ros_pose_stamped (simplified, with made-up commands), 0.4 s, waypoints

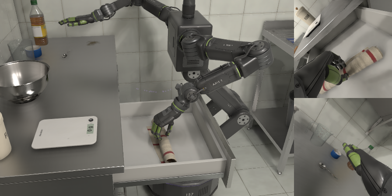R 616 -220 1032, 47 -2 -88, 88 -1 47, 29, tips 56 104 74, 27 143 97, 4 153 102, -18 145 97, -40 123 85. L 215 483 814, -2 1 -100, -100 -6 2, 21, tips 15 -29 124, 21 -65 126, 4 -66 126, -12 -65 121, -28 -67 109. Base. Camera 379 1450 1572, -9 -86 -51, -99 10 -1
right_pose: {position: {x: 0.6157, y: -0.2204, z: 1.0321}, orientation: {x: 0.690, y: 0.683, z: 0.165, w: 0.175}}
right_gripper: {position: 0.0293}
right_thumb: {thumb_x: 0.0559, thumb_y: 0.1038, thumb_z: 0.0742}
right_index: {index_x: 0.0266, index_y: 0.1429, index_z: 0.0967}
right_middle: {middle_x: 0.0044, middle_y: 0.1532, middle_z: 0.1016}
right_ring: {ring_x: -0.0178, ring_y: 0.1445, ring_z: 0.0973}
right_little: {little_x: -0.0399, little_y: 0.1229, little_z: 0.0851}
left_pose: {position: {x: 0.2146, y: 0.4827, z: 0.8142}, orientation: {x: 0.729, y: -0.684, z: -0.011, w: 0.005}}
left_gripper: {position: 0.0208}
left_thumb: {thumb_x: 0.0154, thumb_y: -0.0294, thumb_z: 0.1245}
left_index: {index_x: 0.0212, index_y: -0.0645, index_z: 0.1258}
left_middle: {middle_x: 0.0039, middle_y: -0.0659, middle_z: 0.1262}
left_ring: {ring_x: -0.0123, ring_y: -0.0647, ring_z: 0.1214}
left_little: {little_x: -0.0279, little_y: -0.0666, little_z: 0.1090}
base: {forward: 0.0000, left: 0.0000, turn_left: 0.000}

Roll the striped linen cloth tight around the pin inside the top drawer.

right_gripper: {position: 0.0294}
right_thumb: {thumb_x: 0.0562, thumb_y: 0.1037, thumb_z: 0.0741}
right_index: {index_x: 0.0265, index_y: 0.1430, index_z: 0.0967}
right_middle: {middle_x: 0.0044, middle_y: 0.1529, middle_z: 0.1018}
right_ring: {ring_x: -0.0179, ring_y: 0.1452, ring_z: 0.0971}
right_little: {little_x: -0.0398, little_y: 0.1228, little_z: 0.0855}
left_pose: {position: {x: 0.2197, y: 0.4829, z: 0.8132}, orientation: {x: 0.728, y: -0.685, z: -0.008, w: 0.004}}
left_gripper: {position: 0.0200}
left_thumb: {thumb_x: 0.0155, thumb_y: -0.0292, thumb_z: 0.1245}
left_index: {index_x: 0.0212, index_y: -0.0647, index_z: 0.1257}
left_middle: {middle_x: 0.0039, middle_y: -0.0647, middle_z: 0.1256}
left_ring: {ring_x: -0.0124, ring_y: -0.0646, ring_z: 0.1214}
left_little: {little_x: -0.0279, little_y: -0.0665, little_z: 0.1090}
